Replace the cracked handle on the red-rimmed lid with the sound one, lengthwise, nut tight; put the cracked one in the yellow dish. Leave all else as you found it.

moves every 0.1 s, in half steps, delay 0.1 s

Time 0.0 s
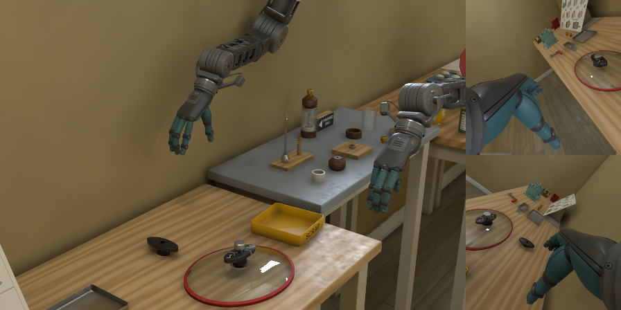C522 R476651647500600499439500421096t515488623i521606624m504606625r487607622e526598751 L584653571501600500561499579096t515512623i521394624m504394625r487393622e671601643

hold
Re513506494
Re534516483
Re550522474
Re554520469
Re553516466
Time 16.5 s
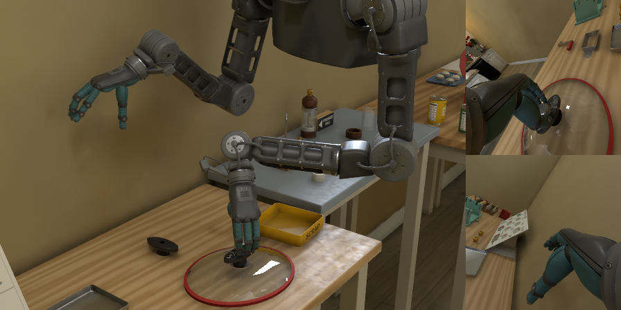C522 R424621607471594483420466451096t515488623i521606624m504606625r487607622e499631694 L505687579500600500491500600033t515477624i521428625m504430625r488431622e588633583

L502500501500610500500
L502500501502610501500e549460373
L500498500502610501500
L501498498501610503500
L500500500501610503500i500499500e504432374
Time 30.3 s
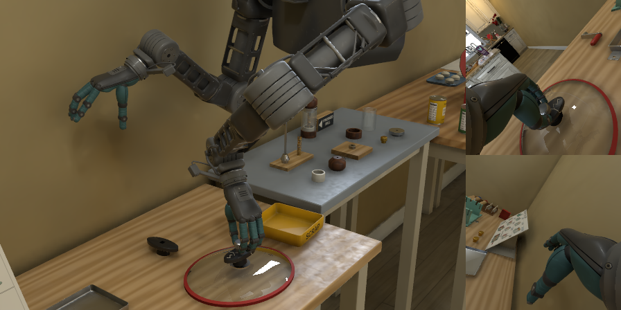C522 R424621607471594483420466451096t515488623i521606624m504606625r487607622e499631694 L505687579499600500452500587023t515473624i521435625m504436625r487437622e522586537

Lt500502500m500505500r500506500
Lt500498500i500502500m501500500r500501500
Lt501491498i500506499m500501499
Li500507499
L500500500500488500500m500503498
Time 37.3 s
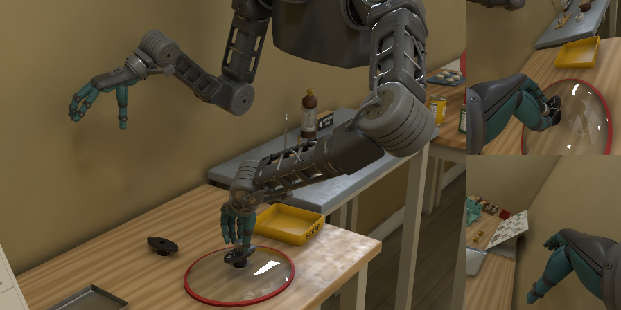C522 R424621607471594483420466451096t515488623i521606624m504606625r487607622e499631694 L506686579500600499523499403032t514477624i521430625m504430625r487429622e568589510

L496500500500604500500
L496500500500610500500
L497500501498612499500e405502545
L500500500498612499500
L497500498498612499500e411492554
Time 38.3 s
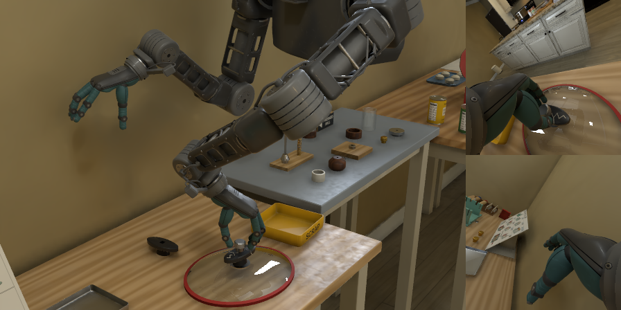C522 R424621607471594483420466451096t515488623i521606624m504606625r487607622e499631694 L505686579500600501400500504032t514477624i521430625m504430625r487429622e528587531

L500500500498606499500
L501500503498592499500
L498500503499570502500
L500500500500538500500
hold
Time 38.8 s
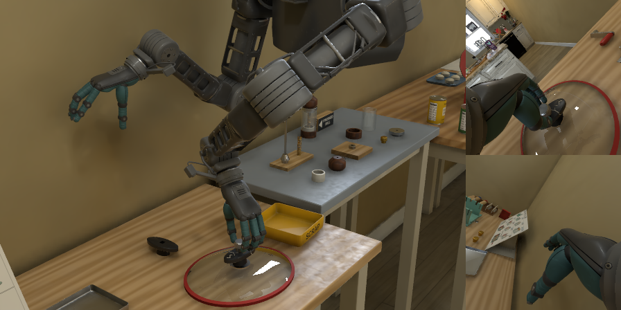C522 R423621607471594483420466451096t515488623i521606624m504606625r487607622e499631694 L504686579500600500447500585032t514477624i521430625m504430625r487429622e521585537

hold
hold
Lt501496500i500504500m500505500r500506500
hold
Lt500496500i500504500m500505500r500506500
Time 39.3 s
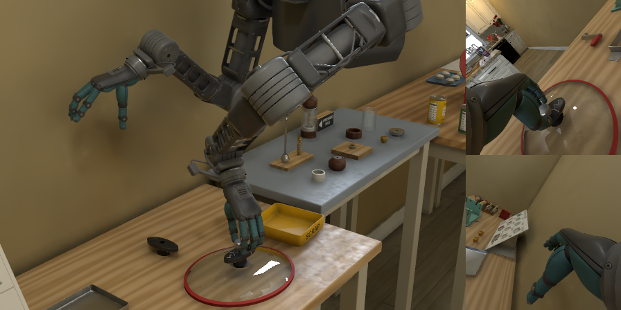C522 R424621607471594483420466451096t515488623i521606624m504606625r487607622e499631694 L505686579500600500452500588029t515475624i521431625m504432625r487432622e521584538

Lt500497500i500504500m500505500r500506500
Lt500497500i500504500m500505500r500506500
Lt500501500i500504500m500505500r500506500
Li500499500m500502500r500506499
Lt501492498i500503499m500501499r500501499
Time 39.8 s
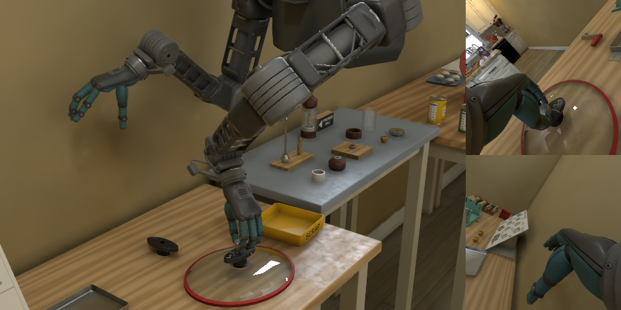C522 R424621607471594483420466451096t515488623i521606624m504606625r487607622e499631694 L505686579500600500451500587021t515473624i521436625m504438626r487441622e521584538

Lt501483496i500507498m500502498
Lt501482495i499509497m500504498
L500500500500496500500t501485496m500505498
L501500498500482500500t501485496i499510497m501507498r500501500
L501500498500462500500
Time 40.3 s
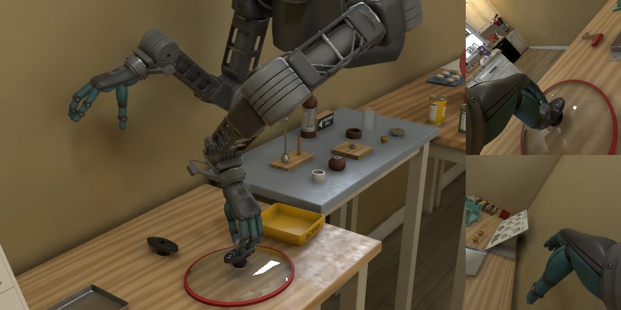C522 R423621607471594483420466451096t515488623i521606624m504606625r487607622e499631694 L504686579500600500449500586018t515470624i521436625m504438625r487441621e521584538

L501500498502428501500
L500500500501402503500m500506498
L502500501500390500500
L502500501500388500500t503482494i499510497m500507497
L500500500500386500500t503481494i499511497e554518460
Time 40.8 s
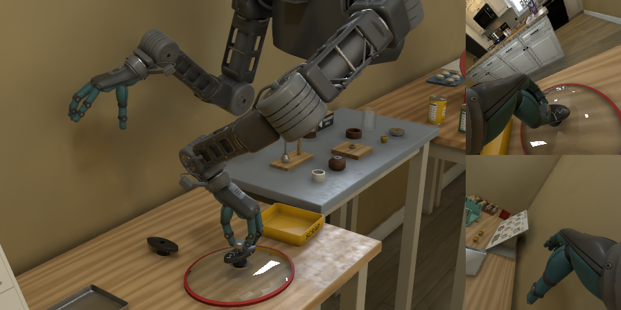C522 R423621607471594483420466451096t515488623i521606624m504606625r487607622e499631694 L505686579500600500404500527018t514471624i521437625m504438625r487442621e528590533

L502500501502388501500
L502500501502388501500
L503500499502388501500e580508452
L502500501500388500500
L502500501500388500500
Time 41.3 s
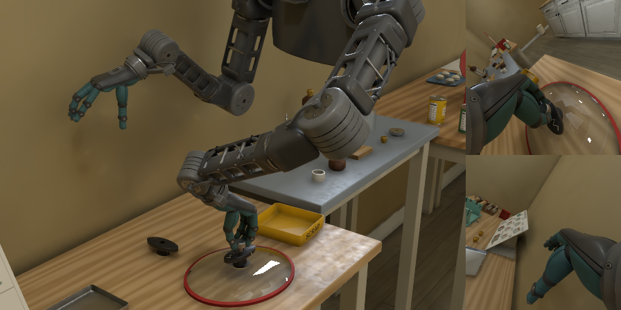C522 R423621607471594482420466451096t515488623i521606624m504606625r487607622e499631694 L505686579500600499427500431018t515470624i521437625m504439625r487442621e545594522

L502500501502388501500e595498459
L502500501502390501500
L502500501502394501500
L502500501502400501500
L502500501501410503500e584512499
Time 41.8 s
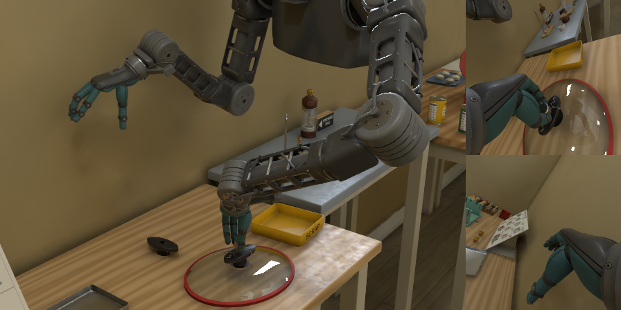C522 R424621607471594483420466451096t515488623i521606624m504606625r487607622e499631694 L505686579501600500518500402018t515470624i521437625m504439625r487442621e569594513

L502500504501418503500t501482494e594534519
L502500504499422502500e594546533
L501500503500422500500
L501500503500422500500
L500500504499418502500
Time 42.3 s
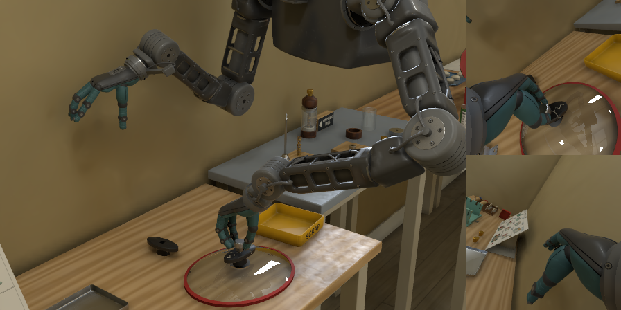C522 R423621607471594483420466451096t515488623i521606624m504606625r487607622e499631694 L505686579501600501580500441018t514470624i521437625m504438625r487442621e591601517

L500500504499408502500
L500500504499398502500
L499500502497390501500
L499500502498386499500
L499500502498386499500
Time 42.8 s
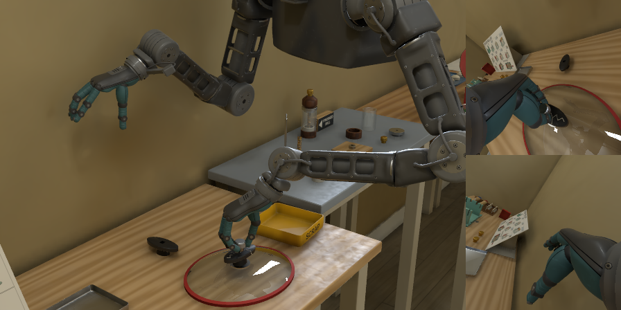C522 R424621607471594483420466451096t515488623i521606624m504606625r487607622e499631693 L505686579500600501597500525018t514470624i521437625m504438625r487442621e609618542

L500500500498386499500e485550661
L500500500498386499500e459538646
L500500500498386499500e432530609
L500500500498386499500e418524590
L500500500498386499500
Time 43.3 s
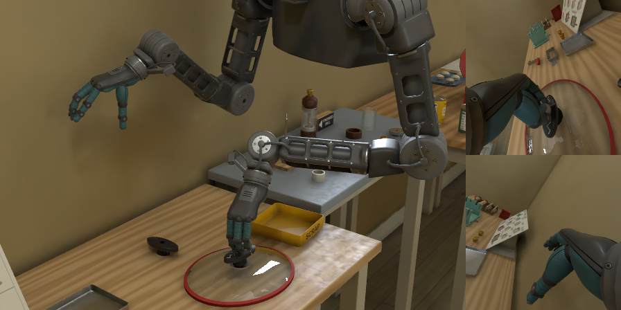C522 R423621607471594483420466451096t515488623i521606624m504606625r487607622e499631694 L505686579499600501529499596018t515470624i521437625m504438625r487442621e604630579

L500500500501386498500e407508570
L500500500501392498500e404506519
L500496500499418497500e427504498
L499494502500446500500e456498523
L500492500500474500500
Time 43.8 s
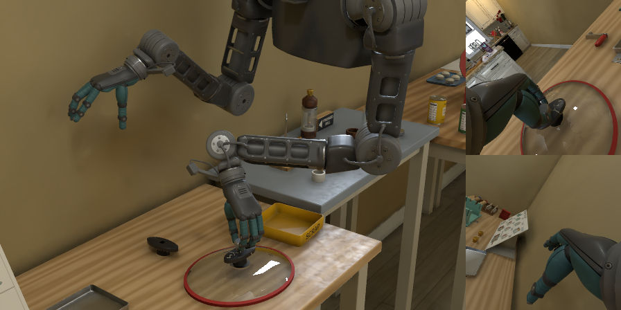C522 R423621607470594483420466451096t515488623i521606624m504606625r487607622e499631694 L505685579500600500443500582018t515470624i521437625m504439625r487442621e582632592

L500492500e494496522
L499494497500500500500
L500496500
hold
hold
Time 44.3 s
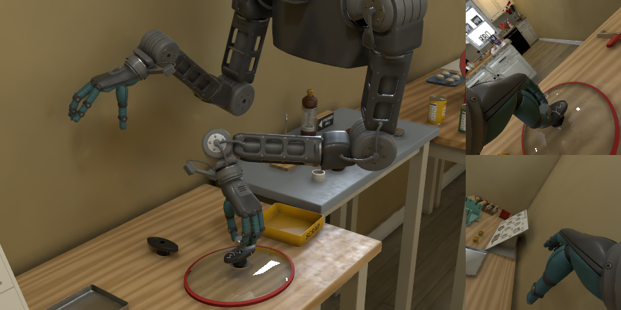C522 R424621607471594483420466451096t515488623i521606624m504606625r487607622e499631694 L505684579500600500437500578018t515470624i521437625m504439625r487442621e579631597

L500486500500526500500e518504471
L506474501500554500500e541508440
L537480504500576500500e586504419
L573496511500590500500e625490412
L596512516498596499500e651468420
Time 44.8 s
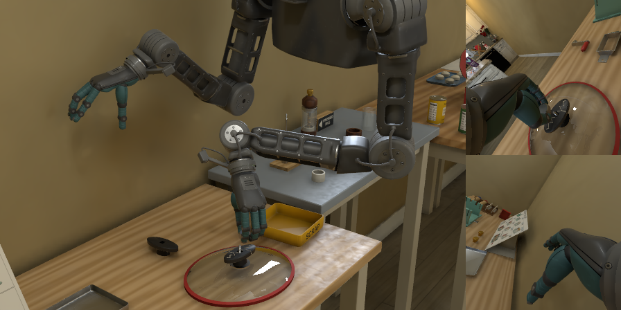C522 R423621607471594483420466451096t515488623i521606624m504606625r487607622e499631694 L510680579500600500474500597018t515470624i521437625m504439625r487442621e589632586

L600522516498594499500
L596534518500588500500
L596544516502586501500
L594552515500584500500t500483495i500512496m501506498
L591554513500578500500
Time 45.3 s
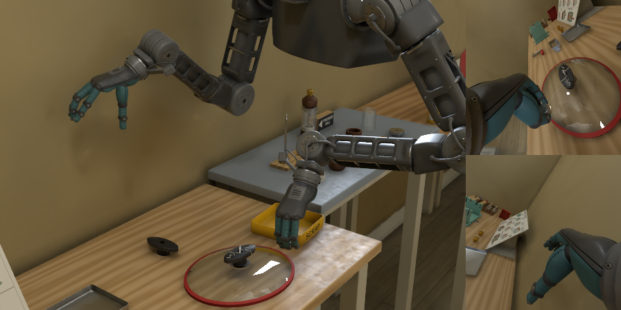C522 R424621607471594483420466451096t515488623i521606624m504606625r487607622e499631694 L535688584500600500554500584018t515470624i521437625m504439625r487442621e622619561

L569556509500560500500e519448425
L545554506502542501500
L519546504502522501500
L506536501
L500520500
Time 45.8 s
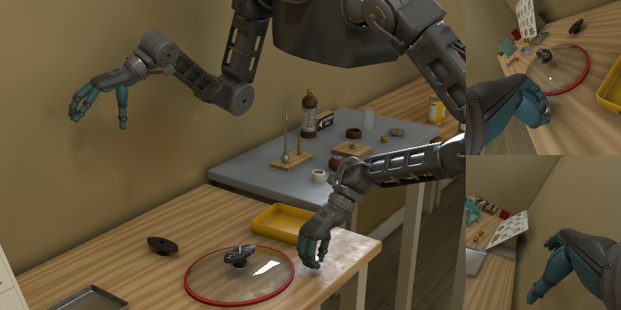C522 R424621607471594483420466451096t515488623i521606624m504606625r487607622e499631694 L549702586500600500584500555018t514470624i522438625m504438626r487442621e628608545

L498506499
Lt503481494i499510497
hold
Lt502486496i499507497m500504498
Lt500495499i500503499m500502499
Lt500501500i500499500m500499500r500499500
L499502497t500503500i500497500m500497500r500496500
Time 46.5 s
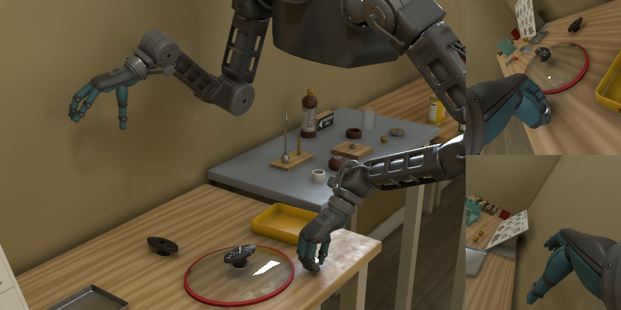C522 R424621607471594483420466451096t515488623i521606624m504606625r487607622e499631694 L549703586500600500584500555018t514471624i522438625m504438625r487442621e627608545

Lt500505500i500495500m500495500r500494500
L500496500t501516500i500482500m500483500r500479500
L500488500t501520500i500478500m500478500r500480501
L498472499t501515500i499483500m500482500
L494454499500506500500r500489500
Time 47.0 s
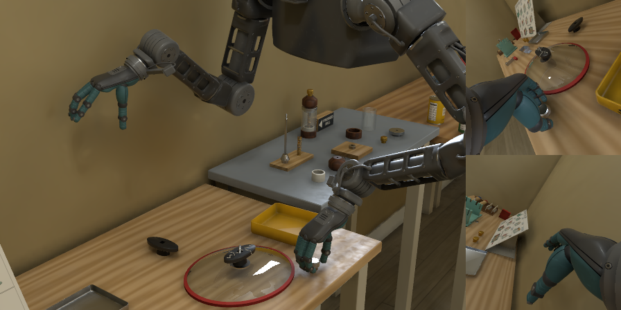C522 R424621607471594483420466451096t515488623i521606624m504606625r487607622e499631694 L549702586500600500583500555040t514482624i522426625m504427625r487429622e628608545

L471444494500528500500r500493500
L446442489500550500500
L423442484500568500500
L415448486500578500500
L413460485500580500500e427474423
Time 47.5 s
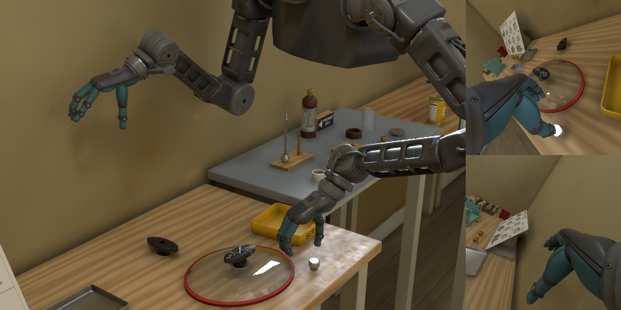C522 R424621607471594483420466451096t515488623i521606624m504606625r487607622e499631694 L539688584500600500597500526064t515493624i521414625m504414625r487414622e624602534

L416470484500578500500e417476429
L420480485500574500500e412478437
L427488486502568501500
L428494487502564501500
L436496487500558500500
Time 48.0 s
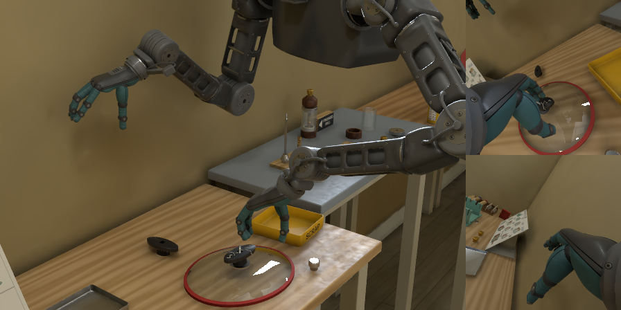C522 R424621607470594483420466451096t515488623i521606624m504606625r487607622e499631694 L518681580500600500591500459064t515493624i521414625m504414625r487414622e603596517

L446498489500548500500
L469500493501530498500
L488500497
hold
L502502501500500500500
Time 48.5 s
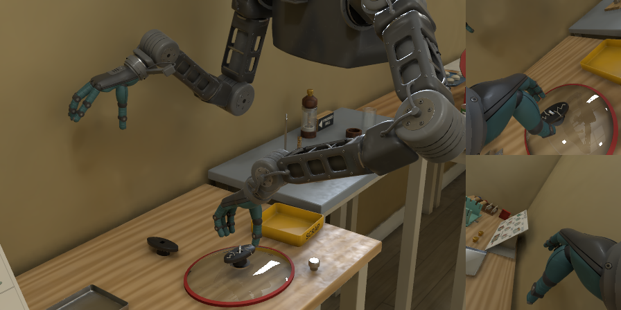C522 R423621607471594483420466451096t515488623i521606624m504606625r487607622e499631694 L506680578500600500571500430064t515493624i521414625m504414625r487414622e585592510

Lt500495500i500505500m500503500r500503500
L499508502t500494500i500506500m500505500r500505500
L496518502t500494500i500506500
L495528504t500495500i500505500m500505500r500505500
L495536504t500496500i500505500m500505500r500505500
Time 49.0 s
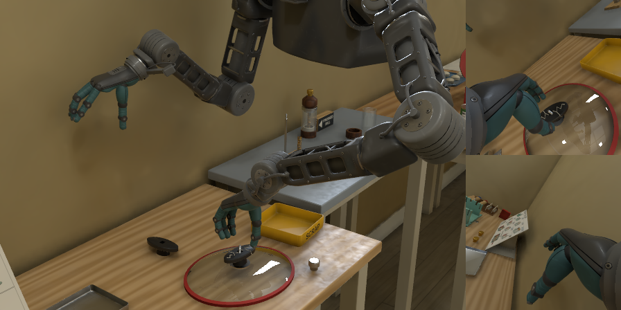C522 R424621607471594483420466451096t515488623i521606624m504606625r487607622e499631694 L506682578500600500571500430054t515488624i521419625m504418625r487418622e584593511

L496538502t500496500i500505500m500505500r500505500
L497536501t500496500i500505500m500505500r500505500
L497526501t500496500i500504500m500505500r500506500
L500516500t500496500i500504500m500505500r500506500
L500508500t500496500i500504500m500505500r500506500
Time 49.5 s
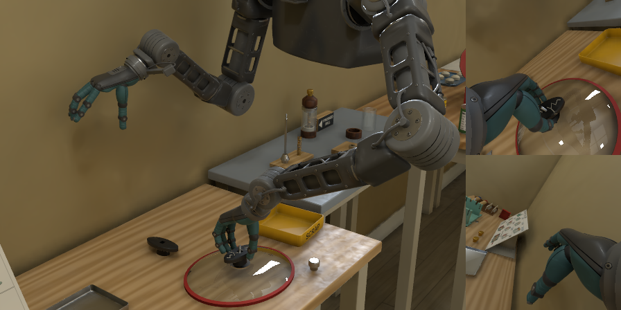C522 R424621607471594483420466451096t515488623i521606624m504606625r487607622e499631694 L505691579500600500571500430041t515482624i521427625m504425625r487425622e582597513

Lt500496500i500501500m500504500r500506500
Lt500498500m501500500r500503500
Lt501490498i500504499m500501499
Lt501482496i500509498m500504499r500502499
Lt501479495i500511498m500506499r500503499
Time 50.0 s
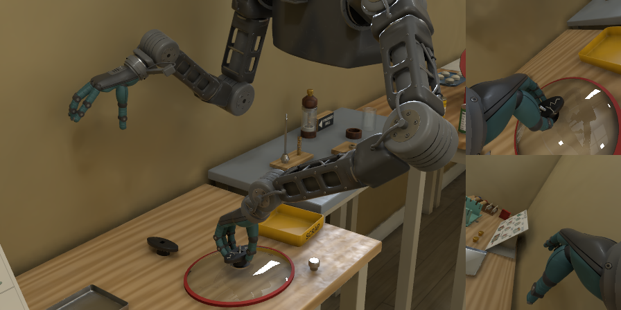C522 R423621607471594483420466451096t515488623i521606624m504606625r487607622e499631694 L505692579500600500571500430037t515480625i521428625m504428625r487431622e582597514

L500498500t501479495i500513498m500507499r500504499
L500482500m500507498
L500462500i499513497
L501448498
L502444501500498500500
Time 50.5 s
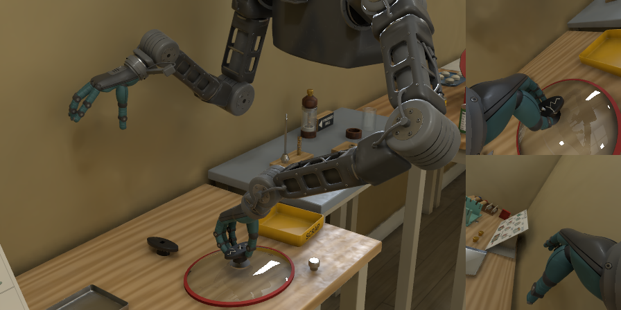C522 R424621607471594483420466451096t515488623i521606624m504606625r487607622e499631694 L505688579500600500571500430034t516478624i521429626m504429625r487432622e583596513

L510448518500492500500
L521456538500484500500
L536474564500474500500
L546492582500464500500
L551504594500458500500
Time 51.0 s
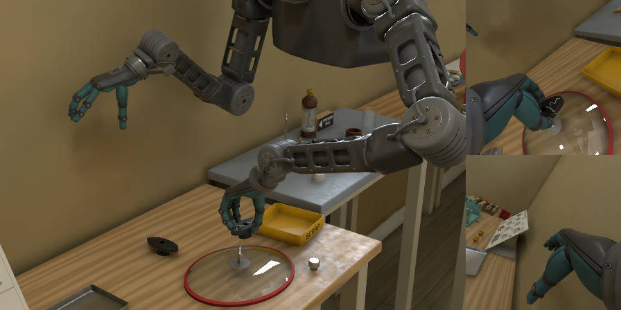C522 R423621607471594483420466451096t515488623i521606624m504606625r487607622e499631694 L509677586500600500579500438034t516478624i520429625m504429625r487432622e590597514

L551510594500458500500e549568574
L550516591501458503500t500479494i500512497e546564582
L549520590501458503500
L550522591500460500500
L549522590500460500500
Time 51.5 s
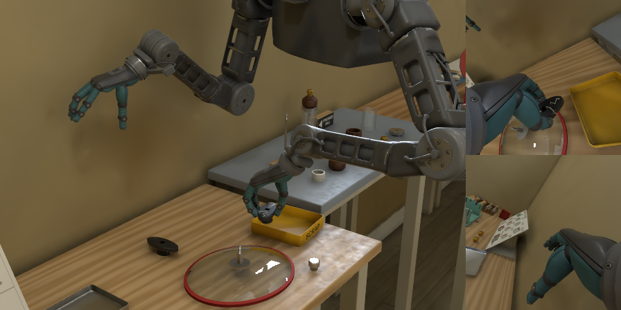C522 R424621607471594483420466451096t515488623i521606624m504606625r487607622e499631694 L523680610500600500596500472034t516478624i521429625m504429625r487432622e603614534

L548522587499460502500
L547522584499462502500e534528602
L537516567500472500500
L524512545500480500500
L513506522t499479495
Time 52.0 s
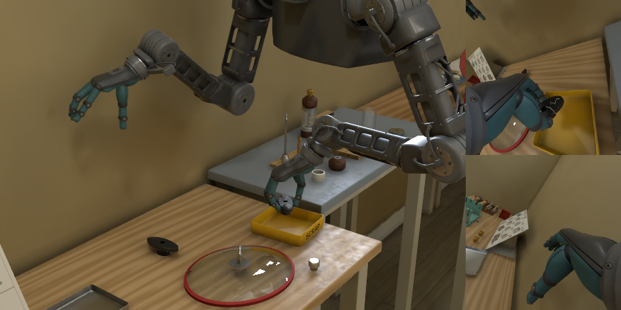C522 R424621607471594483420466451096t515488623i521606624m504606625r487607622e499631694 L534685631500600500600500504034t516478624i521429625m504429625r487432622e613623560

hold
L500500500500500500500
hold
L500502500
L500518500
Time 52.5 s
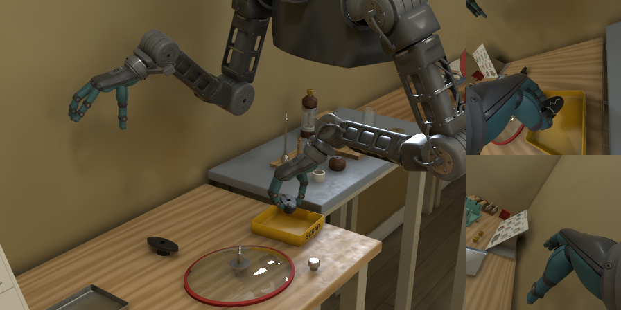C522 R424621607471594483420466451096t515488623i521606624m504606625r487607622e499631694 L537686635500600500599500510034t515479624i521430625m504429625r487432622e614624564

L498538499
L500548500
L500550500
L500542500
L498530499
